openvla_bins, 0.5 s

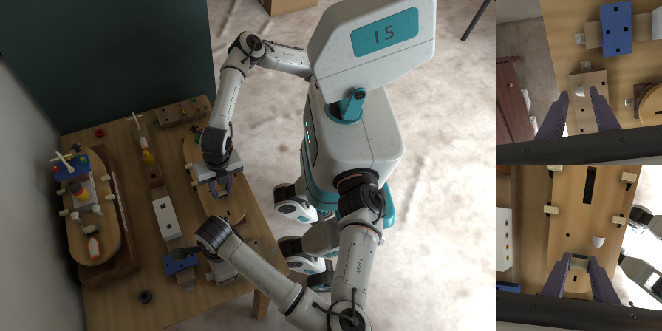R -82 81 1032, 0 54 84, 92 -32 21, 35. L -68 280 907, 1 54 84, -38 -78 50, 39. Base. Camera 1011, 0 -54 -84

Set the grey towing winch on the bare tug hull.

128 134 137 128 128 128 50 128 128 128 128 128 128 79 128 128 128
